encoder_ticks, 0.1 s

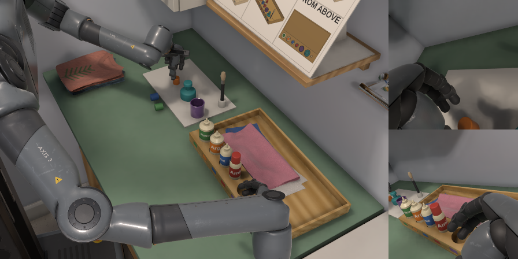R joints 23 53 -16 65 117 -81 -26, 527 -326 142, -42 67 -61, 85 52 -1, 53, tips 17 12 124, 27 81 125, 6 81 125, -13 40 67. L joints 15 44 -43 98 6 -89 103, 536 317 62, 0 1 -100, -51 -86 -1, 44, tips 17 -16 123, 26 -77 125, 6 -77 125, -13 -40 67. Torso joints 743. Camera 261 -930 991, 19 70 -69, 96 -27 -1
2307,2647,1865,2783,3378,1130,1749,53,17,12,124,27,81,125,6,81,125,-13,40,67,2220,2544,1564,3168,2113,1041,3224,44,17,-16,123,26,-77,125,6,-77,125,-13,-40,67,743

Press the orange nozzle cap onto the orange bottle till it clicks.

2307,2647,1865,2783,3378,1130,1749,53,17,12,124,27,81,125,6,81,125,-13,41,66,2218,2532,1555,3142,2103,1062,3232,44,17,-16,123,26,-77,125,6,-77,125,-13,-41,67,743
